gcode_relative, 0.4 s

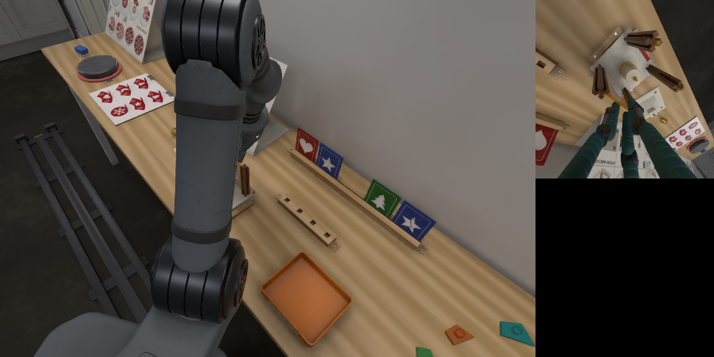R 608 77 929, 20 29 -93, -81 58 1, 18. Base. Camera 81 -139 1490, 64 14 -76, 24 -97 2

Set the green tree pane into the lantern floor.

G91 G1 X-0.7 Y-58.0 Z33.4 A0.0 B0.0 C0.0 S30.3
